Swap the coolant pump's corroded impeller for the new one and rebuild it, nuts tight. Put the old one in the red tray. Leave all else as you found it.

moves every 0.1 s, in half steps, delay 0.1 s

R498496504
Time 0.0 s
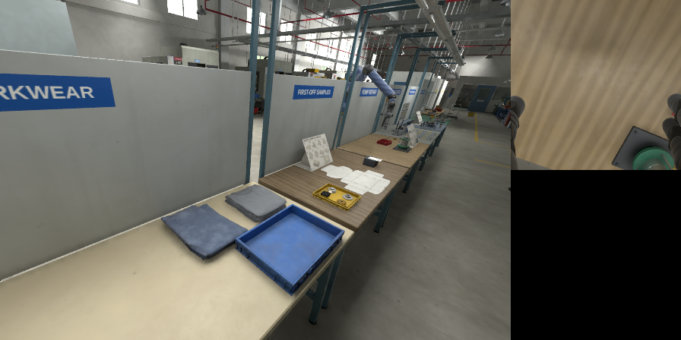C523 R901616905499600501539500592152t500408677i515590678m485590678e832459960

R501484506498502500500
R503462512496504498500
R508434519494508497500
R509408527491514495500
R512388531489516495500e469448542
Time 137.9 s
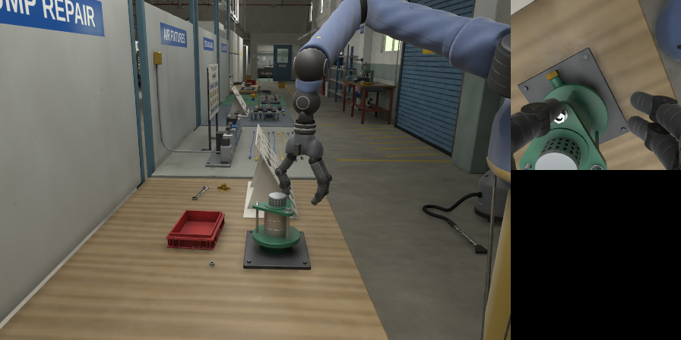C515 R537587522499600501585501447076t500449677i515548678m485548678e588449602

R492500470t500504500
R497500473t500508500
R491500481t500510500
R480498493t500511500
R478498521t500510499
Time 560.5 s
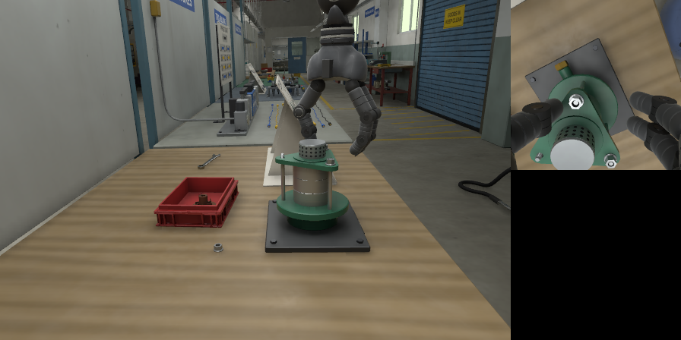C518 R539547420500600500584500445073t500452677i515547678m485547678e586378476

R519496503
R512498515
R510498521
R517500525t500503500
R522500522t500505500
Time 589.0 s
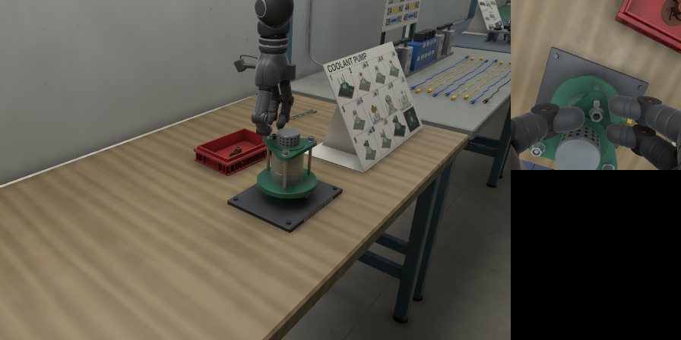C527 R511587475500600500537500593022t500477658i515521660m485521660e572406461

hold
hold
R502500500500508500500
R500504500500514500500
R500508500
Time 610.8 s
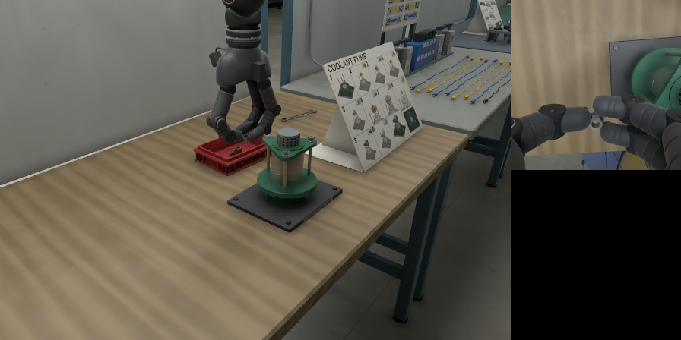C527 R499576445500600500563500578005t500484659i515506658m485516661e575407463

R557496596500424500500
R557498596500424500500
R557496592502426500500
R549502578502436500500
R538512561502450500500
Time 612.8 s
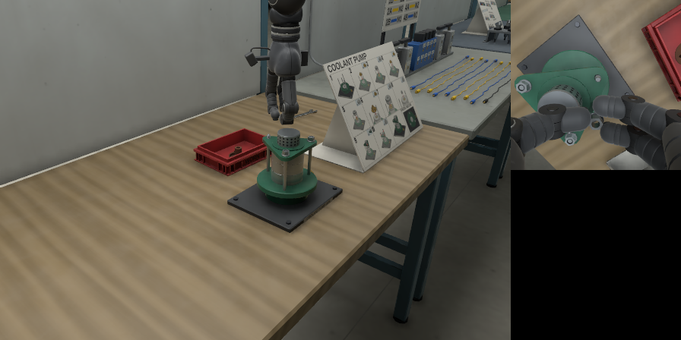C527 R516581476500600500480500598005t500484659i515506658m485516661e579402461

R458506489
R474514491
R492520496
R502520498
R504518500
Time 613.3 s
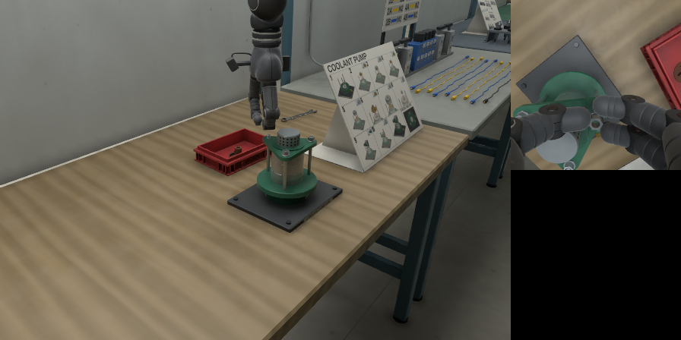C527 R507585475500600500480500598005t500484659i515506658m485516661e573407462

R504508500
Rt500504498m500492496
hold
hold
R502498500
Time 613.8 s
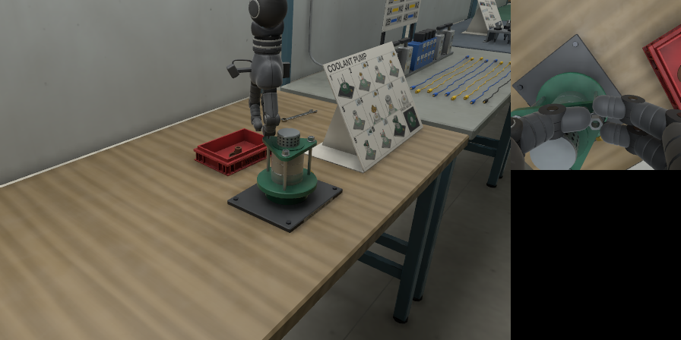C527 R508587475500600500480500598005t500483659i515506658m485515661e572408463

hold
R502500500498500500500
R502502500
R504506500
R504508500
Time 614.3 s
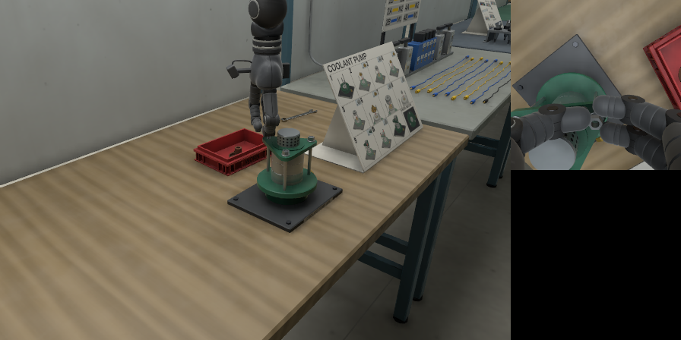C527 R507588475500600499480501598005t500483659i515506658m485515661e571409464

R502508498
R502508498
R504496498t500505498i500499500m500494498
R504494498t500503499m500495499
Ri500501500m500496499
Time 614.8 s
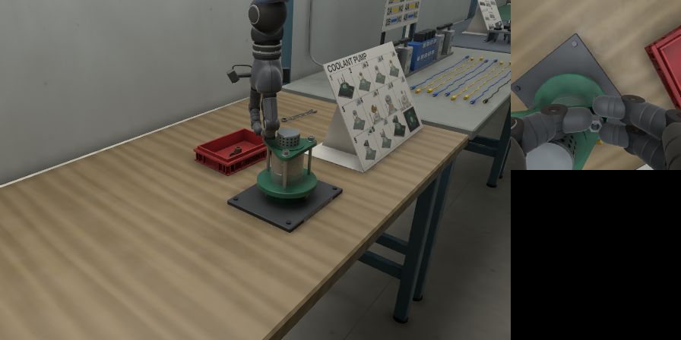C527 R507590475500600499480501598002t500486659i515506658m485514660e571410464

Rt500502498i500501501
hold
hold
R502494502500532500500
R502498504500564500500
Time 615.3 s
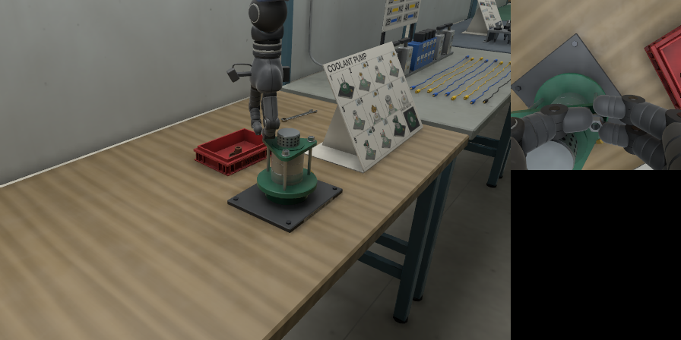C527 R508590475500600500482500598003t500485659i515507659m485514660e571410464

R502498508500580500500
R504498508500580500500
R504498506500580500500
R504496504500574500500
R504496502500548500500
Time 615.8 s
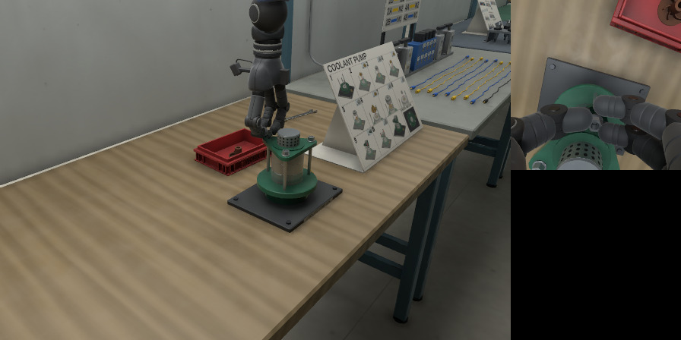C527 R508590477500600500551500586003t500485659i515507659m485514660e576414470

hold
hold
hold
R502498500500500500500t500501499m500498499
R502496500t500500501m500499500
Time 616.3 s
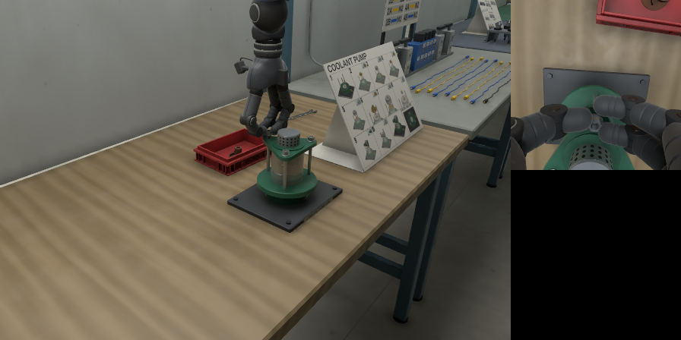C527 R508590477500600500562500578003t500485659i515507659m485514660e578415472

Rt500498500i500502500m500502500
Rt500497500i500503500m500503500
Rt500496500i500505500m500504500
Rt500493500i500512501m500508500
Rt500486501i500519501m500515500
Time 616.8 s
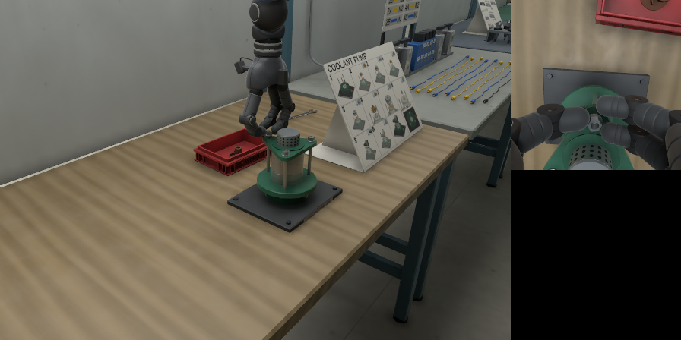C527 R508590477500600500562500578013t500480659i515513659m485518661e578415472

Rt500482504i500522506m500521507
Rt500481512i500527518m500523517
Rt500482516m500514514
Rm500505507
Ri500504503m500503503
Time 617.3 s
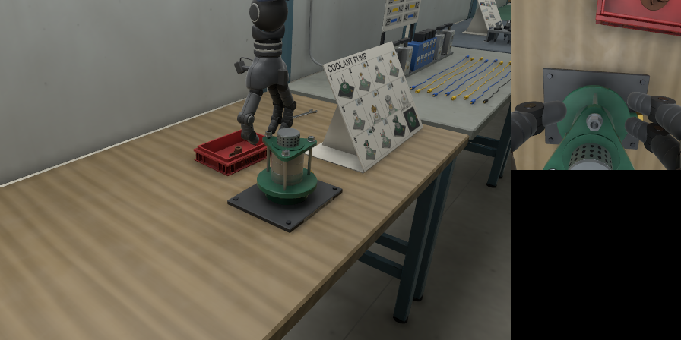C527 R508590477500600500562500578068t500454674i515545677m485545676e578415471

Rt500497502
Rt500500499i500501500
Rt500501499
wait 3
R504494498
R504492498
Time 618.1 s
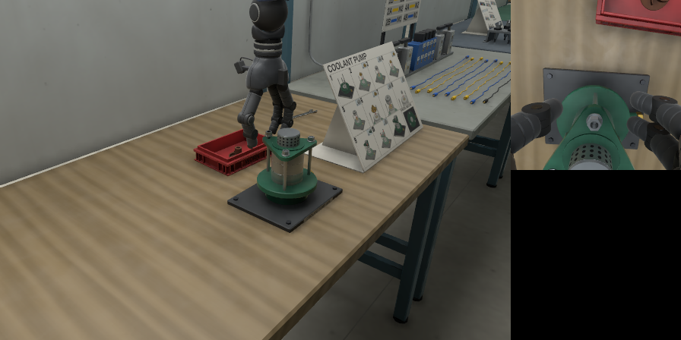C527 R508590477500600500562500578074t500451676i515547678m485547678e578415471

R502490500
R502488500
R504484500
R508484500
R508484500
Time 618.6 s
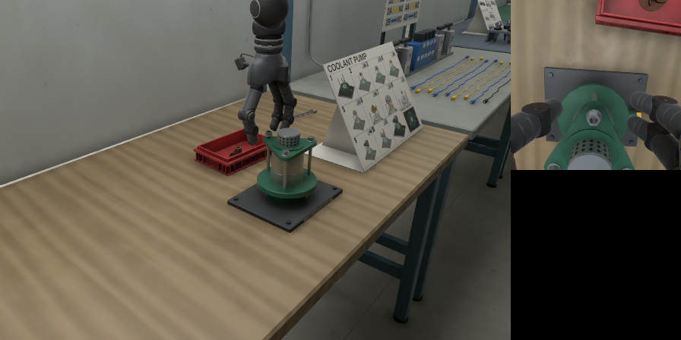C527 R509587477500600500562500578074t500451676i515547678m485547678e580413471

R508486500
R508490502
R508496502
R508498500
R508498500
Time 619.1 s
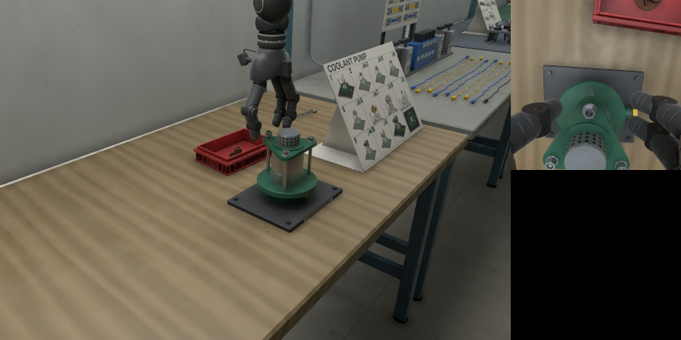C527 R510585478500600500562500578074t500451676i515547678m485547678e581412470

R508496500
R508496500
R508496500
R510498502
R524498507
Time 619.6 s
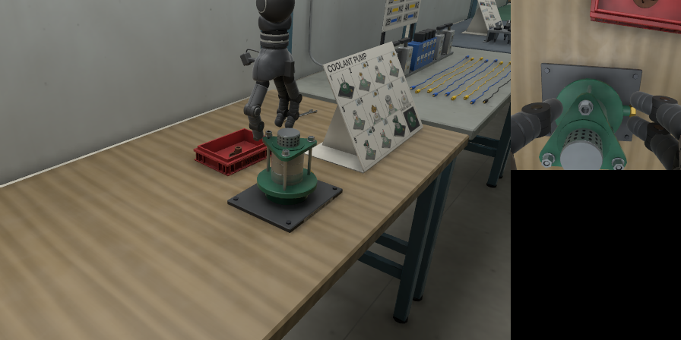C527 R511585478500600500562500578074t500451676i515547678m485547678e582411470

R549496514e524500507
R551496520
R527496521
R501498516
R488498510
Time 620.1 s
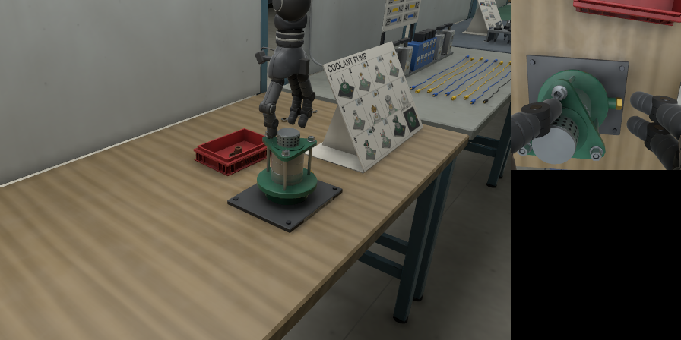C527 R519585482499600499562501578075t500450676i515547678m485547678e587410470

R482498509
R478500515
R485504519t500504501
R493504518t500506501
R492502512t500508500
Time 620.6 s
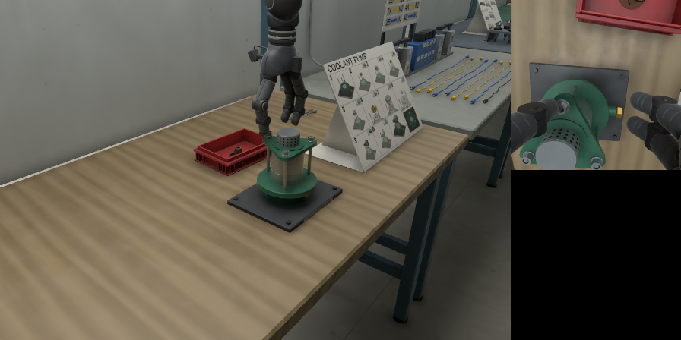C527 R515585485499600499562502579079t500446677i515547678m485547678e585411471

R482500503t500510500
R483500481t500509500
R494498454t500506500
R519496455t500499500
R548496484t500496500
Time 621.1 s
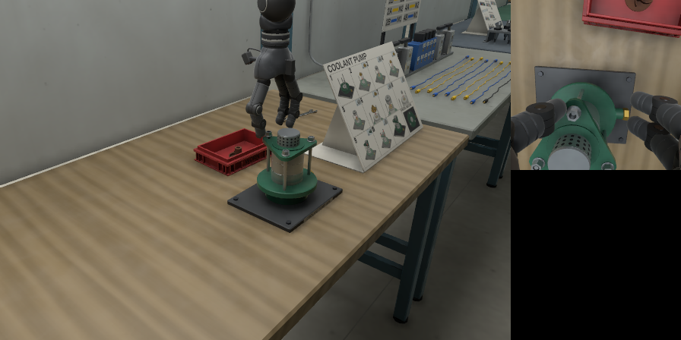C527 R512586480500600500562500578069t500456677i515547678m485547678e583412471

R552496512
R527496523
R501498518
R488500510
R480500509
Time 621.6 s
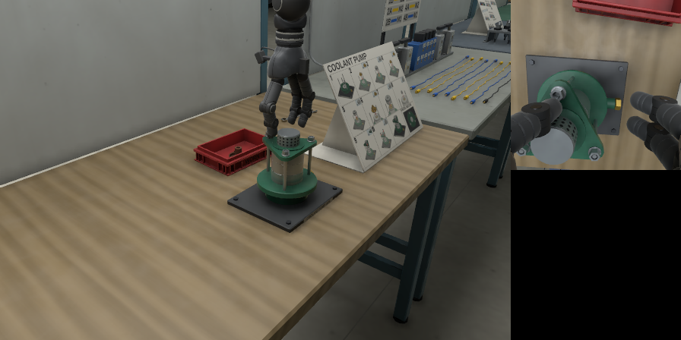C527 R519585482500600499562501579075t500450677i515547678m485547678e586409470

R476500515
R481502519
R491504518t500506500
R492502512
R484500503t500508500
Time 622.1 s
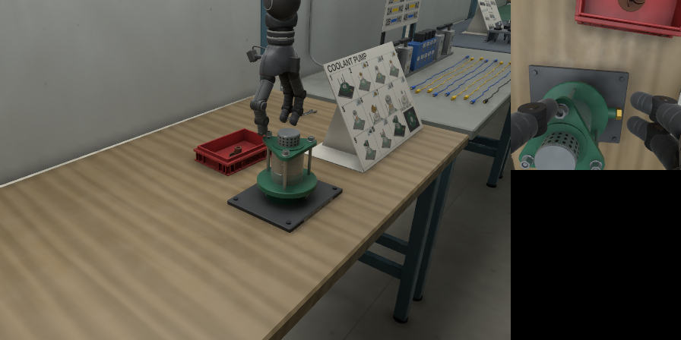C527 R514585486499600499562501579079t500446677i515547678m485547678e585411471

R483498481t500508499
R494496454
R521496455t500499500
R550496484t500497501e520498505
R552498512
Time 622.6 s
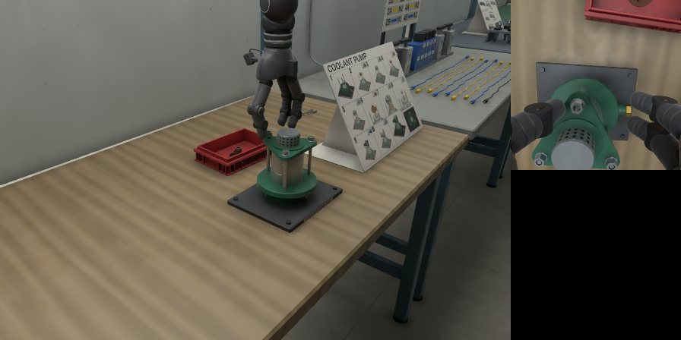C527 R516585480500600500562500578072t500453676i515547678m485547678e585410470

R525498523t500498500
R499498518
R488498508
R480498509
R478500515t500503500
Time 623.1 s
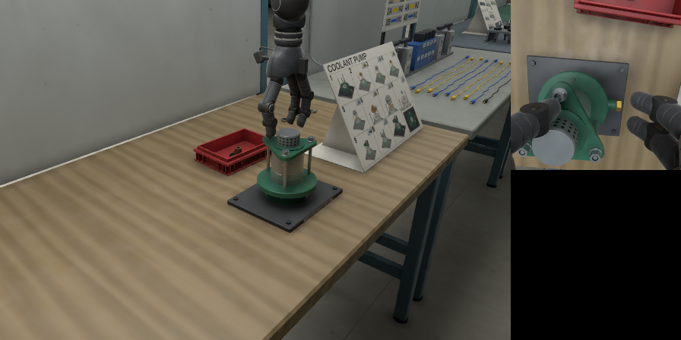C527 R517585482500600499561501579077t500448676i515547678m485547678e586410470

R483502519
R493504518t500505500
R492502512t500506500
R484502501t500507500
R483500479t500507500
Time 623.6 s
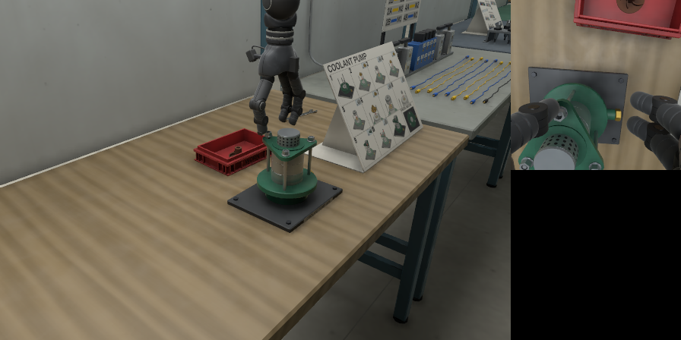C527 R513585486499600499562501578076t500449676i515547678m485547678e585411471

R492498454t500505500
R502496452t500499500
R505494472t500497500
hold
R502498500
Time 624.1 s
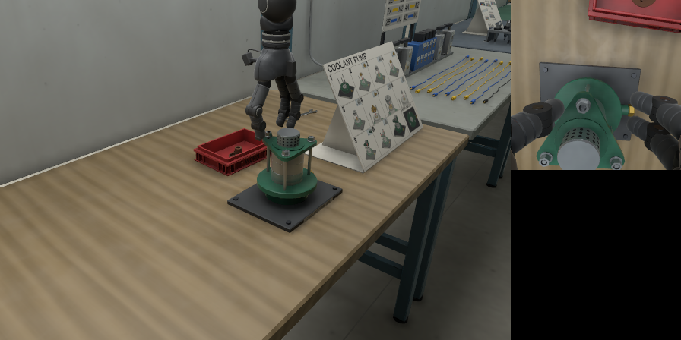C527 R512585478500600500562500578073t500452676i515547678m485547678e583411470

hold
R518500503
R546502512
R551500520
R527498523
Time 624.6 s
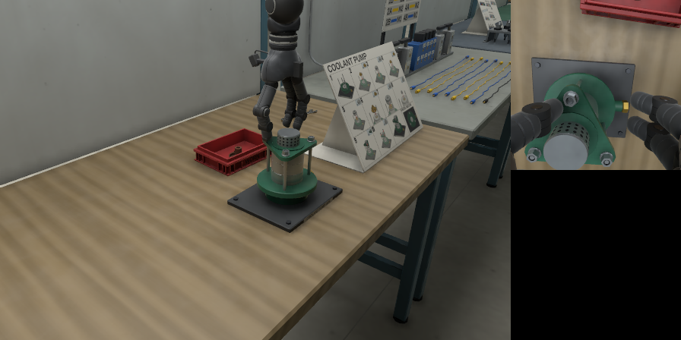C527 R518586480500600500562500578074t500452676i515547678m485547678e584411470

R501498516
R486500508
R480500509
R479500517t500504500
R483498521t500507500
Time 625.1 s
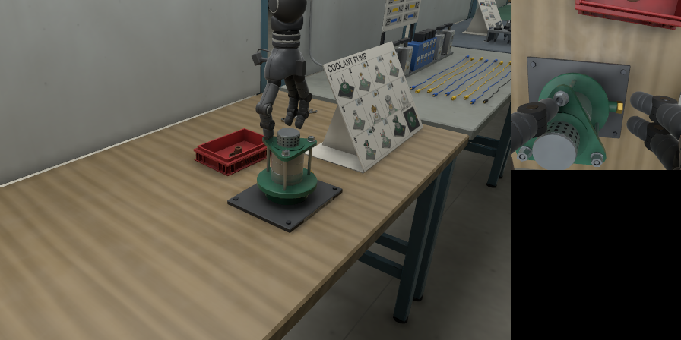C527 R517586483500600499561501579080t500445676i515547678m485547678e585411470

R493498520t500510500
R492496514t500512500
R484496503t500513500
R483496481t500512500
R494498454e488512506
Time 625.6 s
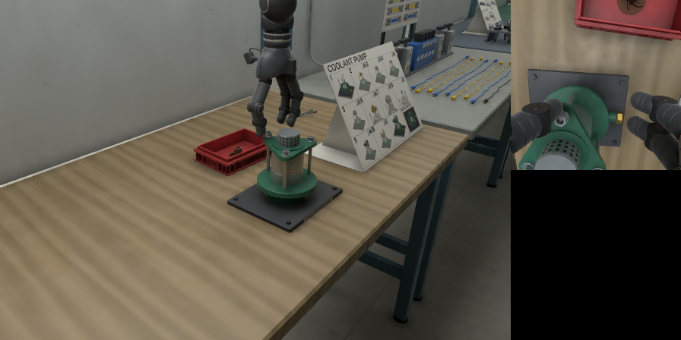C527 R512586485500600500562501578071t500454677i515547678m485547678e583412471

R521498457t500499500
R550498484t500495500
R552496512t500494500
R525496523
R499498518
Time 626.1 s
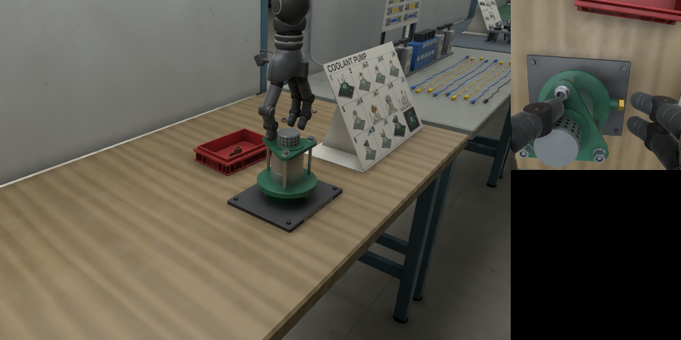C527 R519586481500600500562500578073t500452677i515547678m485547678e586410471

R486500510
R480498511
R477498517
R483500521t500506500
R493500520t500509500
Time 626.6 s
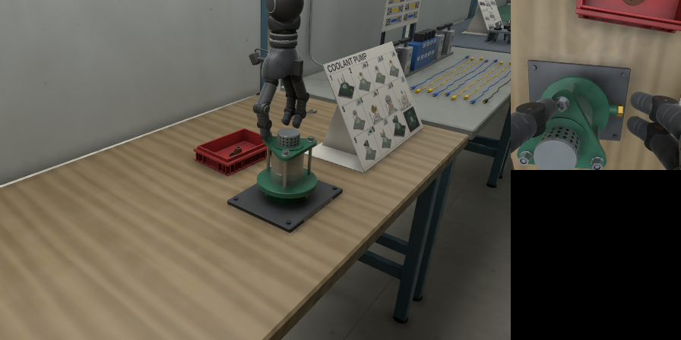C527 R515586484500600499561501579081t500444677i515547678m485547678e584412471

R492496514t500510499
R484494503t500512499
R485496480t500511499
R494496454t500507500
R519498455t500499500
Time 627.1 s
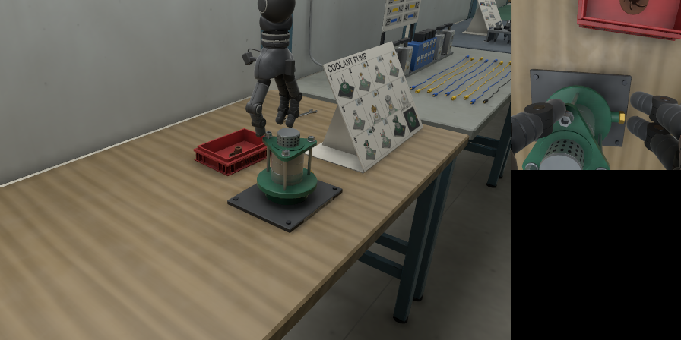C527 R512586484500600500562500578069t500456676i515547678m485547678e582412471

R548498484t500495501
R553498514
R527496525
R501498518t500499500
R486498508
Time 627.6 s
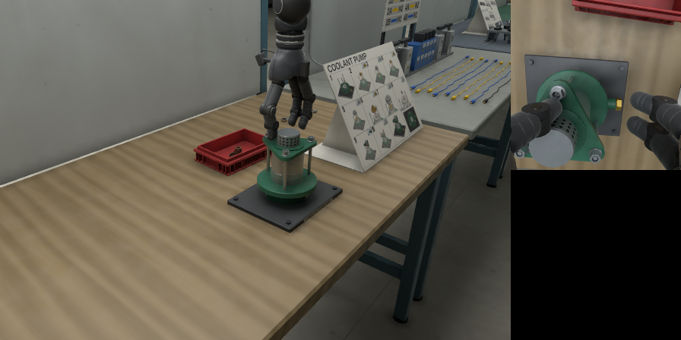C527 R520586482500600500562501578076t500449677i515547678m485547678e586410470

R480498509t500502500
R476498515t500504500
R483498521t500507499e488520510
R491498522t500509499
R493496516t500511499
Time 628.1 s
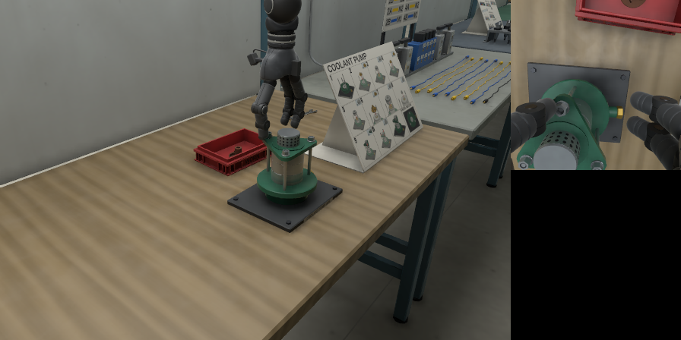C527 R515587484500600499561501579081t500444677i515547678m485547678e584412471

R484496503t500512499
R483496481t500511499
R494496454t500508500
R521496457t500499501
R550496484t500495501
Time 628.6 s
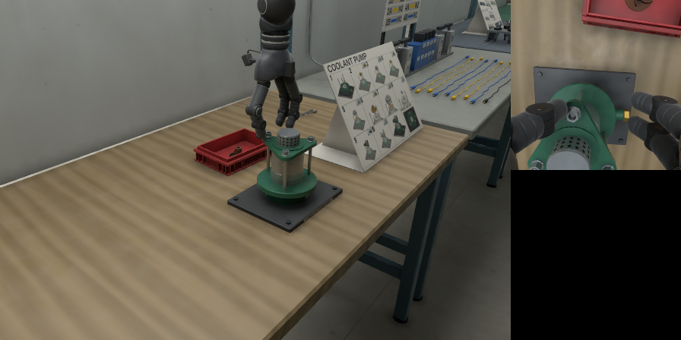C527 R512587480500600500562500578068t500457676i515547678m485547678e582412471

R550498512
R525498523t500497500
R501498518t500498500
R488498510
R480498511t500502500
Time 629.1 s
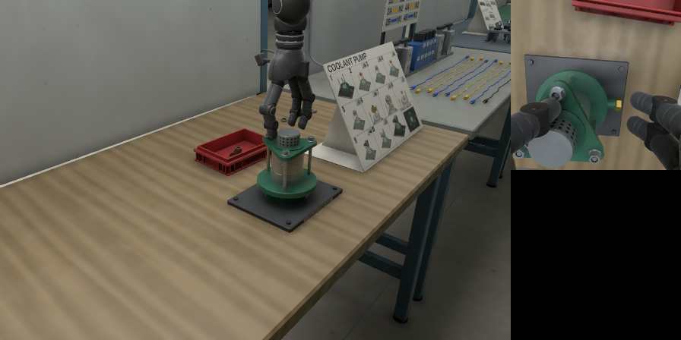C527 R519586482500600499562501579076t500449677i515547678m485547678e586410471

R476498515
R483500521t500506500
R493500520t500509500
R492496514t500511500
R484494503t500512499
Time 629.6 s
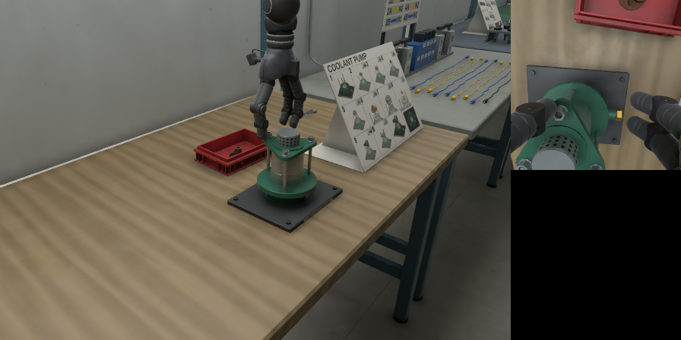C527 R514587485500600499562501579080t500445677i515547678m485547678e584412471

R483496483t500511499
R495498456t500507499
R521498455t500499500
R550496484t500495501e522498505
R550496512
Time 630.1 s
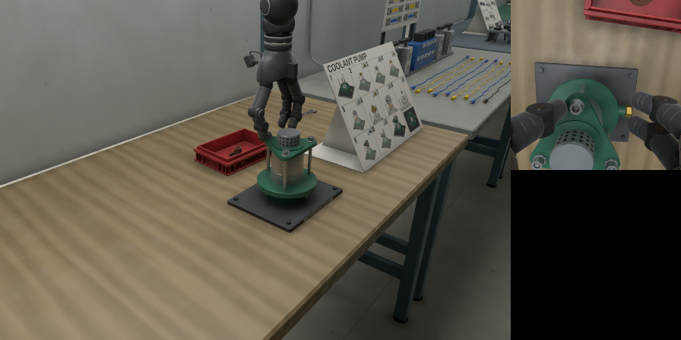C527 R515587479500600500562500578070t500455676i515547678m485547678e582412471

R525496523
R501498518t500499500
R488500510
R480498511
R478498515t500504500
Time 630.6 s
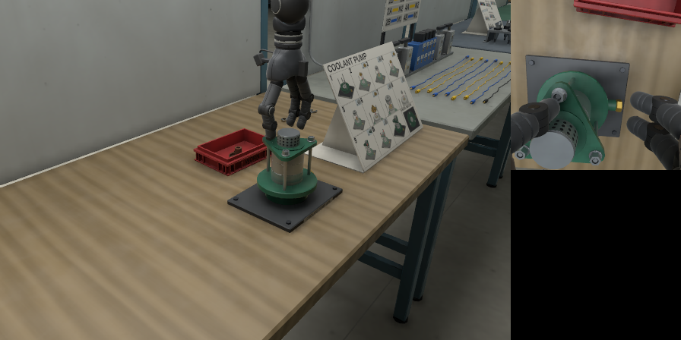C527 R517586482500600499561501579079t500446677i515547678m485547678e585411471

R485500521t500507500
R493500520t500509499
R493498516t500511499
R484496505t500512499
R485496480t500511499
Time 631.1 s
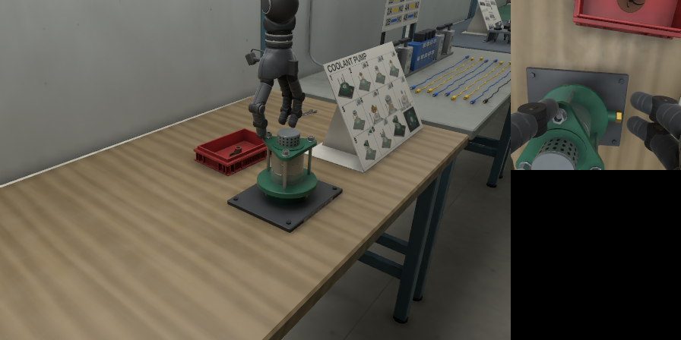C527 R513587486500600499562501578077t500448676i515547678m485547678e584413472

R494496454t500507500
R502496452t500499501
R503496472t500495501
R504498492
Rt500497500
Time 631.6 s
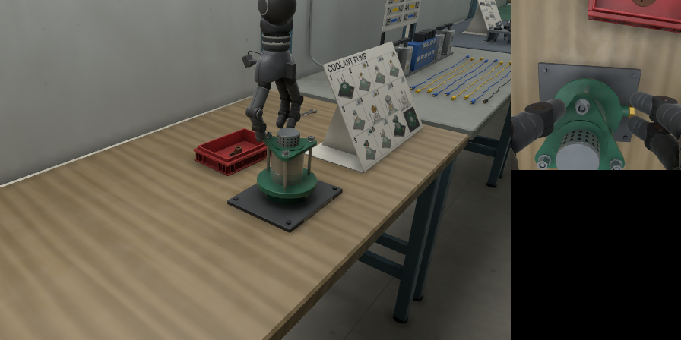C527 R512586478500600500562500578072t500453677i515547678m485547678e582412471

hold
R518496503t500499500
R546496512
R551496520
R525496521
